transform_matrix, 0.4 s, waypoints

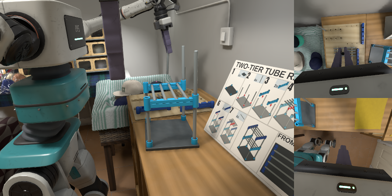R 299 -365 341, 0 -1 -100, 0 -100 1, 0. L 508 389 293, 20 6 -98, 21 -98 -2, 11. Base. Camera 333 -706 406, 4 95 -32, 100 -6 -6
right matrix: 1.000 0.004 -0.001 0.299 0.004 -1.000 -0.007 -0.365 -0.001 0.007 -1.000 0.341; gripper: 0.000
left matrix: 0.958 0.205 0.201 0.508 0.196 -0.979 0.063 0.389 0.210 -0.021 -0.978 0.293; gripper: 0.011
base: 0.000 0.000 0.000

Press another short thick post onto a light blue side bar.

right matrix: 1.000 0.004 0.000 0.299 0.004 -1.000 -0.007 -0.366 0.000 0.007 -1.000 0.341
left matrix: 0.972 -0.135 0.190 0.464 -0.133 -0.991 -0.021 0.248 0.191 -0.004 -0.982 0.314; gripper: 0.000
